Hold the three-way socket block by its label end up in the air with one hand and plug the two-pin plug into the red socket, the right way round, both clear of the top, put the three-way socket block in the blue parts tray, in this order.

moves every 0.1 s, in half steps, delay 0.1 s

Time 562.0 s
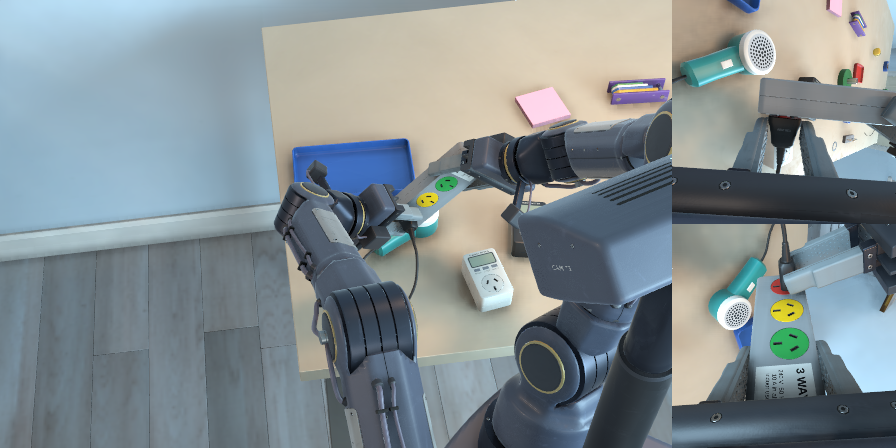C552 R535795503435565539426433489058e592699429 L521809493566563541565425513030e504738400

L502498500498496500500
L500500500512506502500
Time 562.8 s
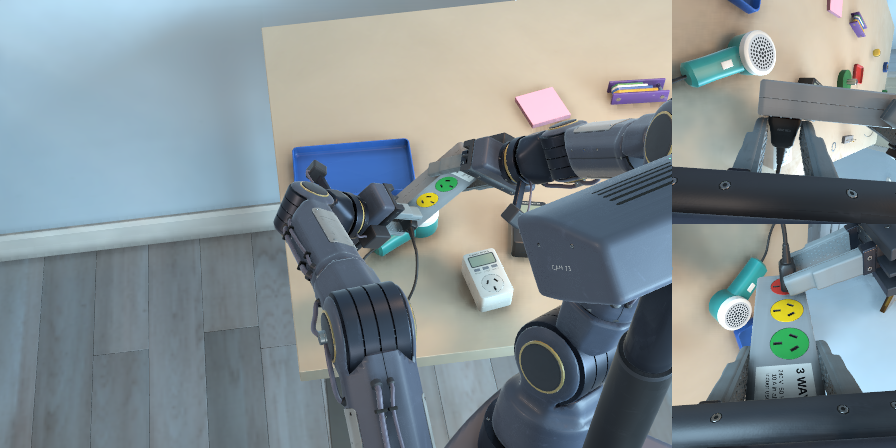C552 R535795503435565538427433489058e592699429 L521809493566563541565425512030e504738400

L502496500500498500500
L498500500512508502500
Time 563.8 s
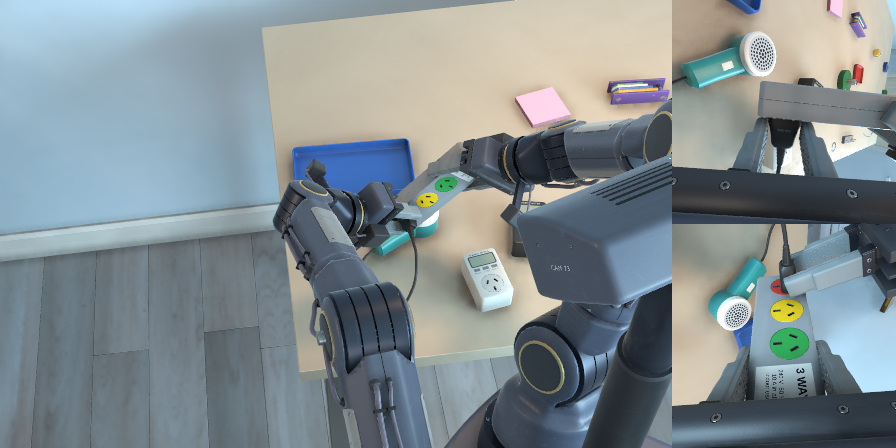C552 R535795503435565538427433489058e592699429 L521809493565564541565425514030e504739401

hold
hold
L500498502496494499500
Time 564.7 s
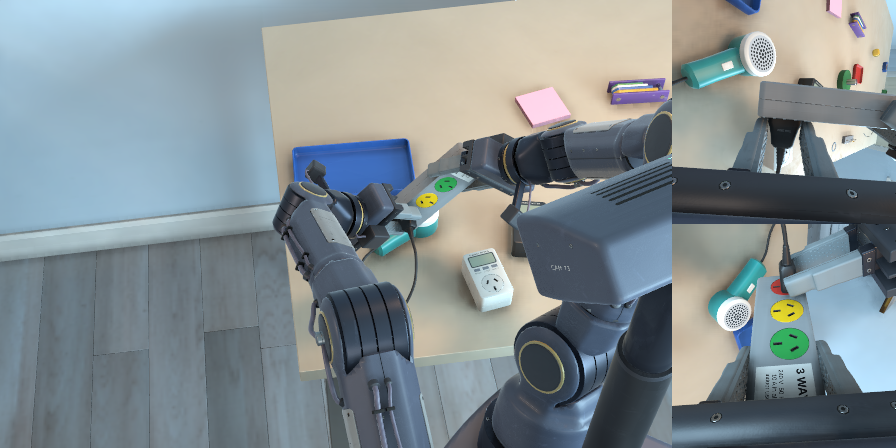C552 R535795502434565537427433488058e591699429 L521809493565564541565425514030e504738400

L504498488
hold
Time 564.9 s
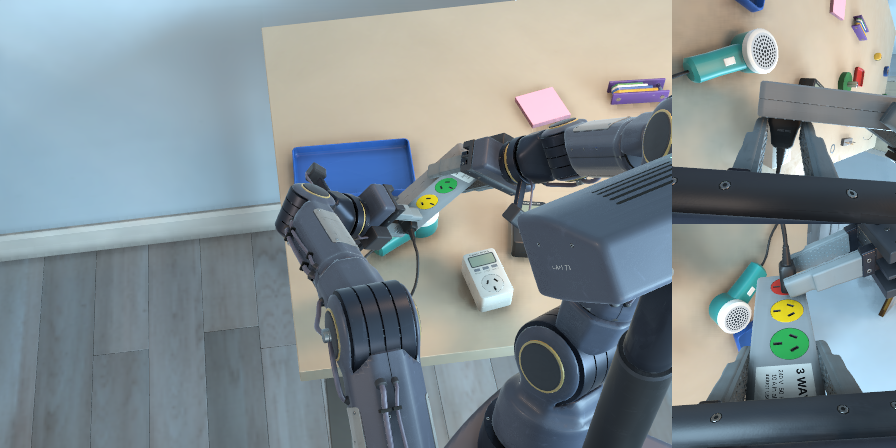C552 R535795502434566536427433488058e591699430 L521809492564564542564425516030e505737400

L503498494
L503498494
hold
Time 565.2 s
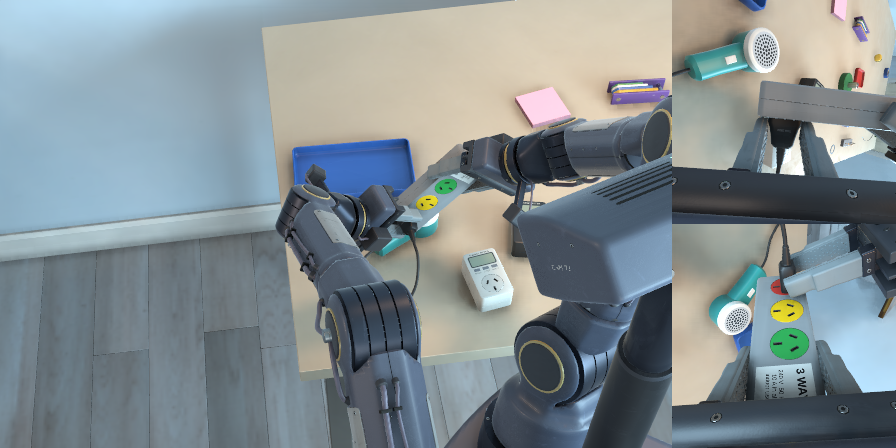C552 R535795502434566535427433488058e591699430 L521809492564564542564425517030e505736400

hold
L502498498
L500498502502502500523
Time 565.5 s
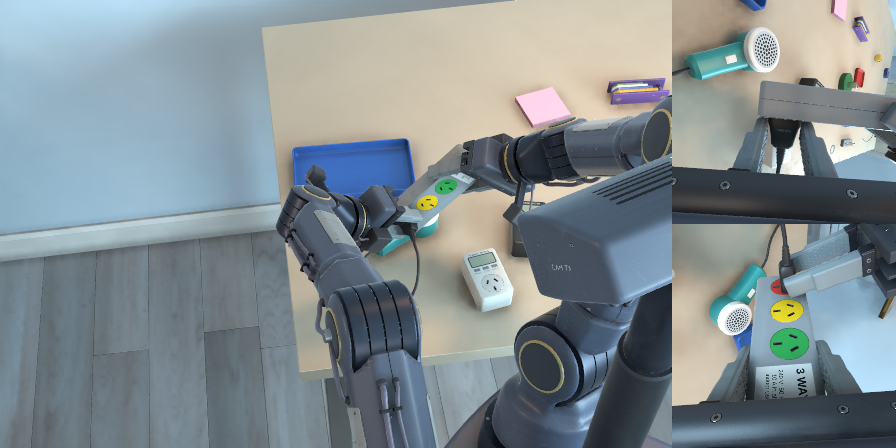C552 R535795502434566535427433488058e591699430 L521809492564564542564425517030e505736400

hold
L500498498500502500500
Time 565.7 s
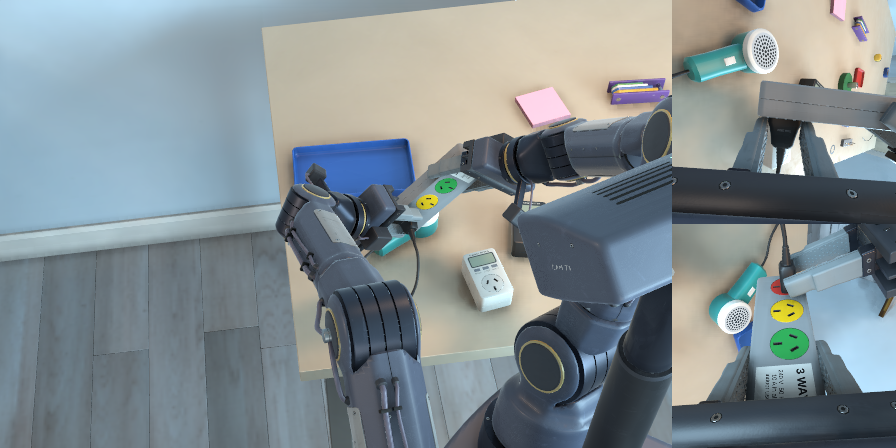C552 R535795502434566536427433488058e591699430 L521809492564564542564425516034e505737400

hold
hold
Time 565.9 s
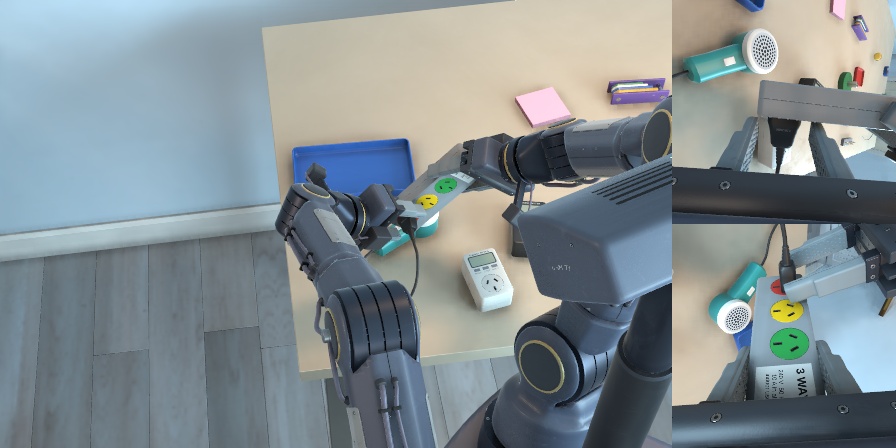C552 R535795502434566536427433488058e591699430 L521809492565564541564425516053e505737400

hold
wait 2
L493492493
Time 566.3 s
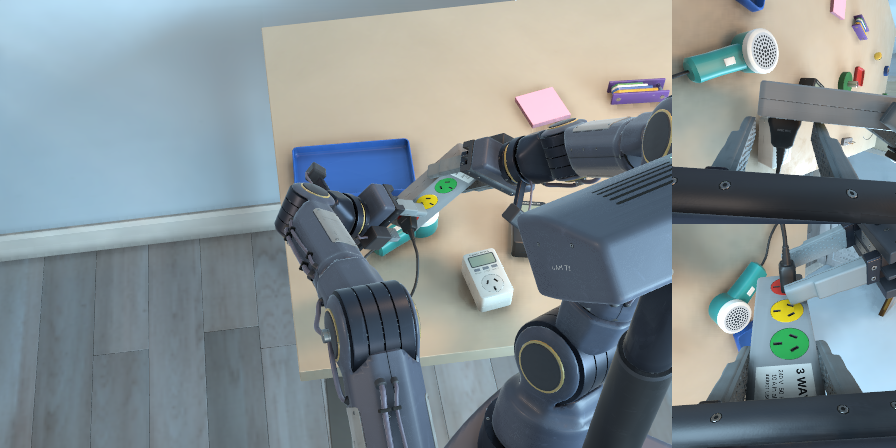C552 R535795502434566536427433488058e591699430 L521809492565564541564425516053e505737400

L484482486500500500504
R500498500496502501500 L471468476502500502500
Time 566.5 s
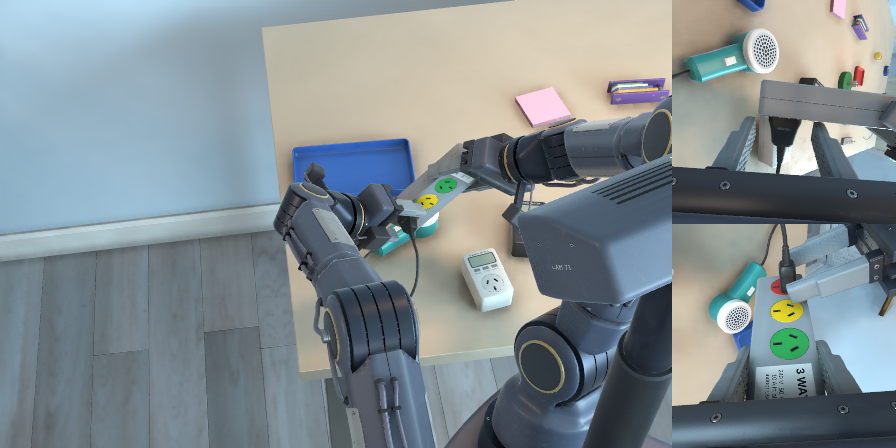C552 R535795502434566536427433488058e591699430 L520808492565564541564425516053e505737400

R497502504489506505500 L460460466503498507507
R493504509481512507500 L452456451504498513500
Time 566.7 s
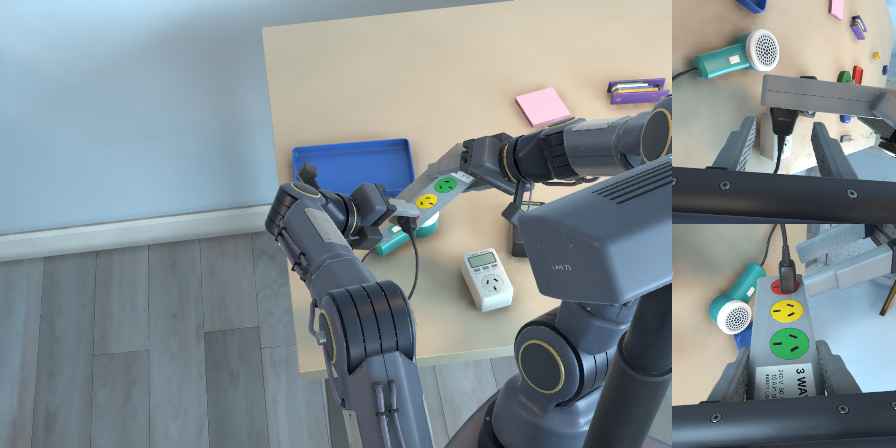C552 R535795503434566535428432492058e590699431 L516803488563565543566426515059e503732396

R490506513474516510500 L452460441507496521503
R489510519466518511500 L455462431510494530500
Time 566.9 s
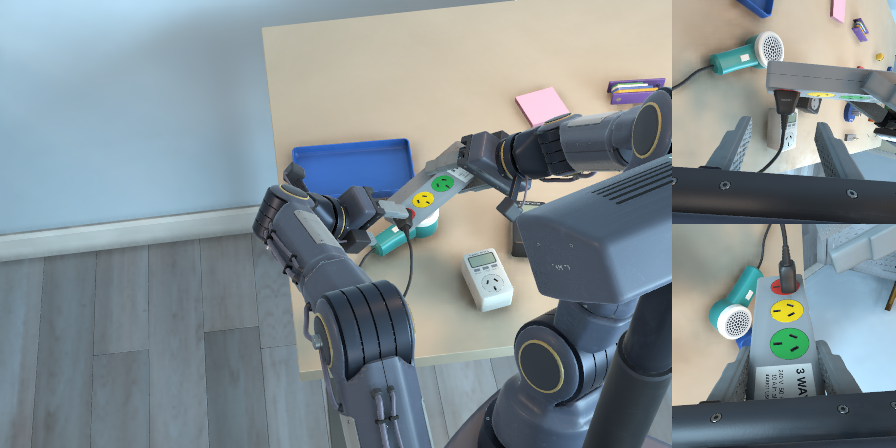C552 R534796504434567533429430500058e589699433 L512800484560567544569429515062e503728394

R487512522458522514500 L456464425511494534503
R484512524455524516500 L458468427511496534500e532436430
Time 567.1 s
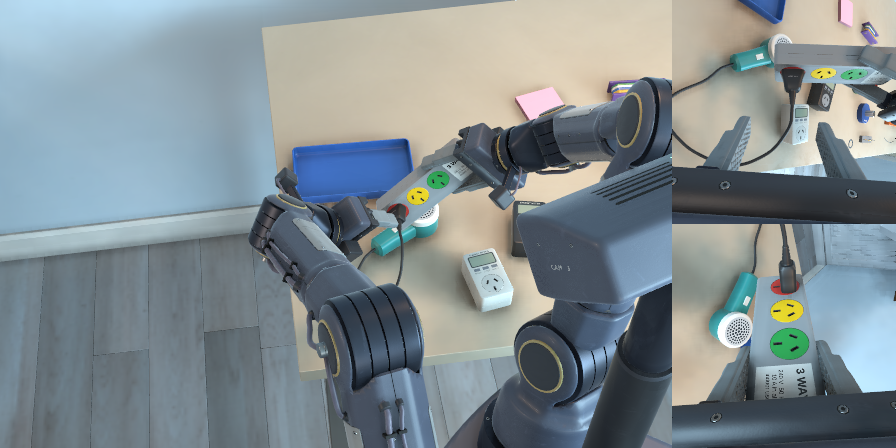C552 R532797506433568529433428514058e585699437 L507796477550571549576437514065e505720386

R484514526455526516500 L459472432510496532500
R484512526455526516500 L471478449507496525500
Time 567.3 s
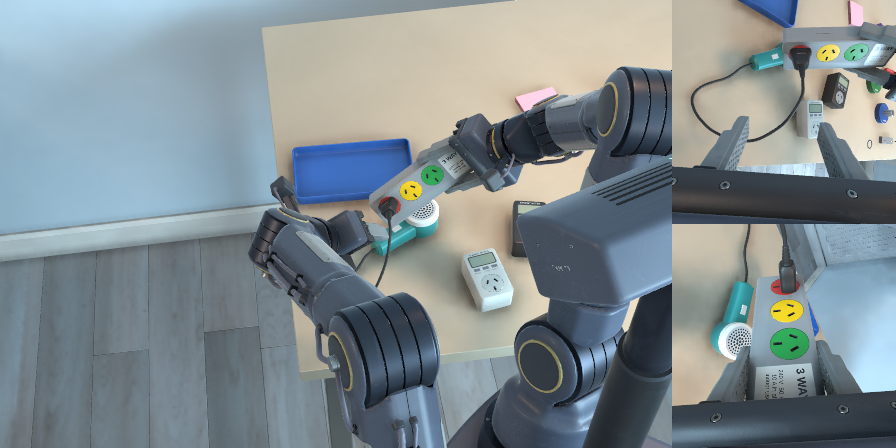C552 R530800510431569522441428537058e579701445 L501793468539575553584448513065e509710375

R482512526455524516500 L481484465504496517500
R482514530455524516500 L490492482503498508500
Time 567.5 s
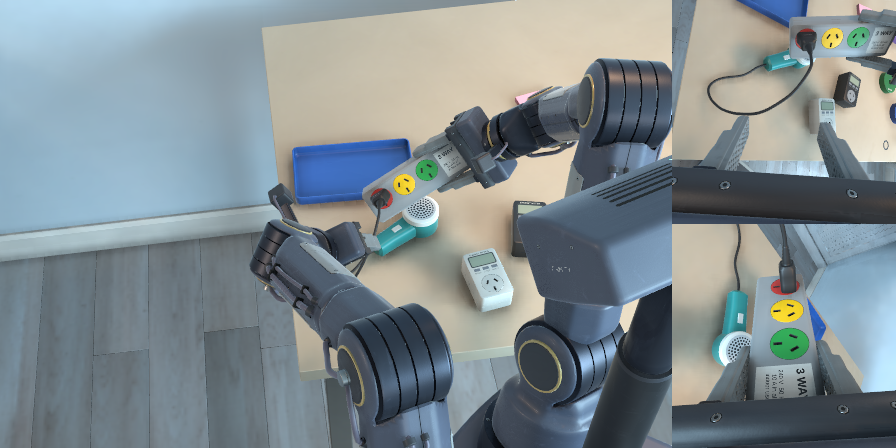C552 R529801512429568518447431550058e576701448 L499791465534577555587452513065e510708372

R477518533455524516500
R472522540453524516500
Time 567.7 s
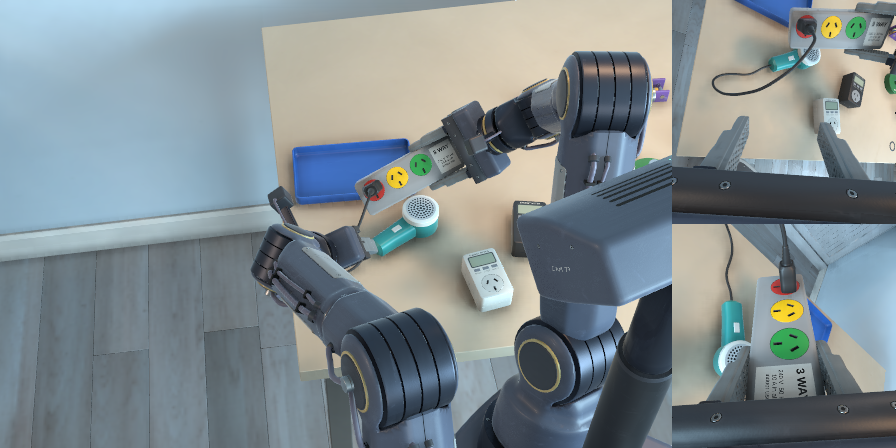C552 R526803517426566512458441569058e569705458 L498791463532577556588454513065e511706370

R465526550453522518500
R459532559453520518500
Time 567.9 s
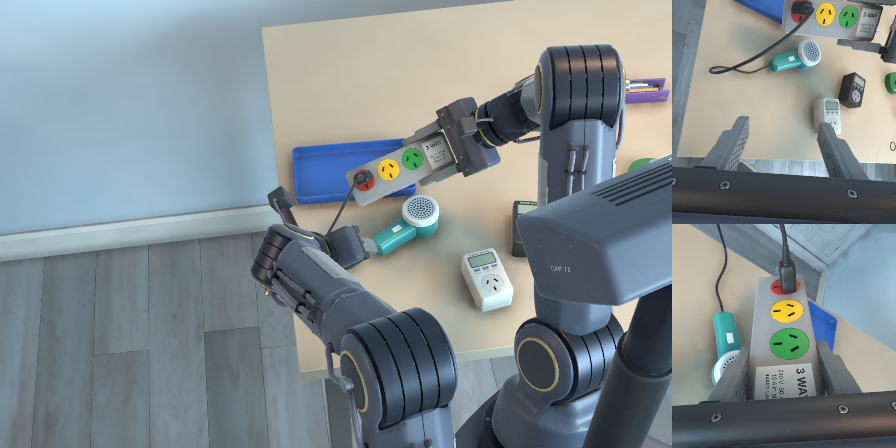C552 R523805521424564508465449579058e567708461 L498791463532577556588454513065e511706370

R454536564453520516500
R454538568453520516500
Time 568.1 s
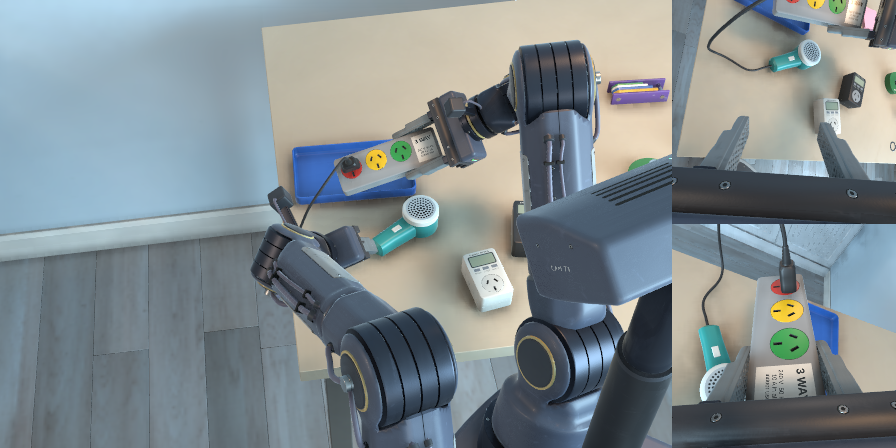C552 R517811529420560501476466591058e559719474 L498791463532577556588454513065e511706370

R454540566455518516500
R461544559462516515500
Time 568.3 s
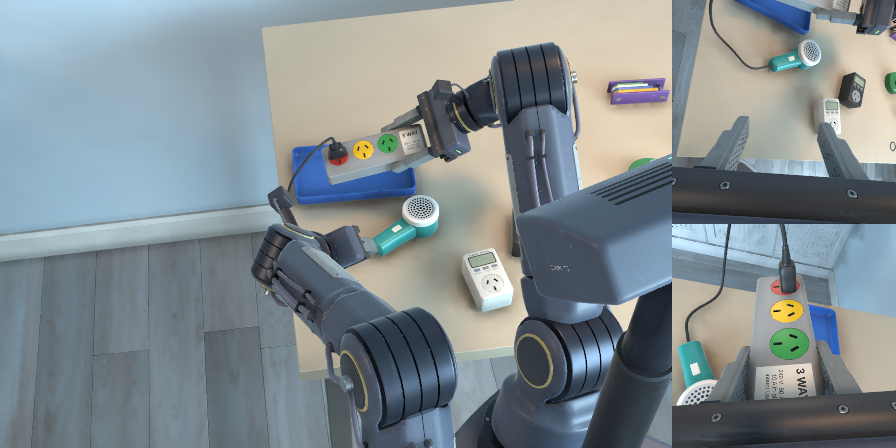C552 R512815537417555497483480597058e555728482 L498791463532577556588454513065e511706370

R467548550468514512500
R477548535477512509500
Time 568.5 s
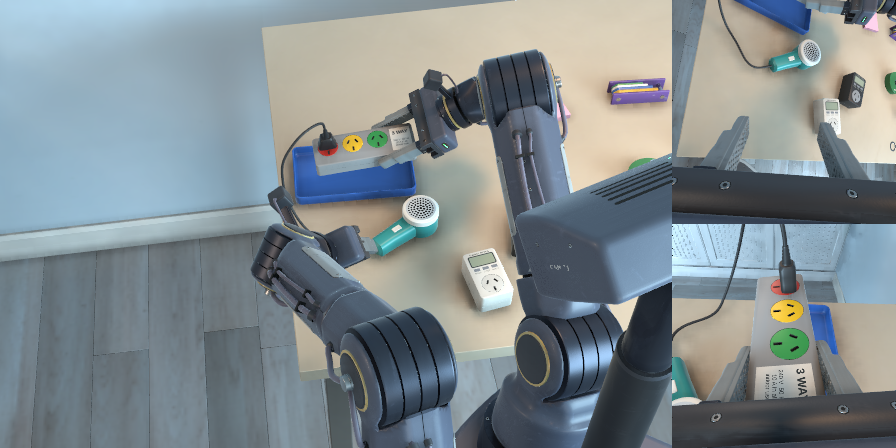C552 R510819541415552495488490599058e554733485 L498791463532577556588454513065e511706370

R485542522487508506500e488562531
R490532513493504505500
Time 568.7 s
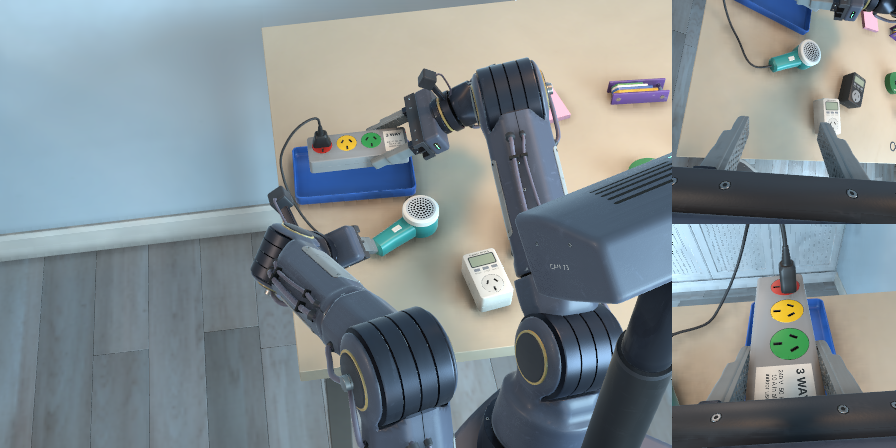C552 R507826545413549494492498600058e552744491 L498791463532577556588454513065e511706370

R495522505495502503500 L501498496
hold
